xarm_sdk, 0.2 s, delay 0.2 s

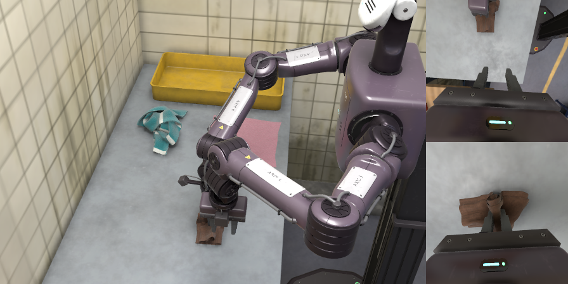R 475 78 25, 1 0 -100, -1 -100 0, 14. L 414 274 215, 0 -18 -98, -100 0 0, 39. Base. Camera 308 1195 1266, 11 -76 -64, -99 -14 0
right.set_servo_cartesian([474.7, 77.9, 24.7, -179.9, -0.3, -0.3])
right.set_gripper_position(108)
left.set_servo_cartesian([414.4, 273.6, 214.8, -179.8, -10.2, -90.2])
left.set_gripper_position(303)
base.move(0.0, 0.0, 0.0)

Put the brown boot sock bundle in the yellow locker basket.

right.set_servo_cartesian([472.5, 75.7, 75.5, -180.0, 0.3, -0.3])
right.set_gripper_position(58)
left.set_servo_cartesian([415.1, 273.7, 214.5, -179.8, -10.2, -90.2])
base.move(-0.1, 0.0, 0.0)
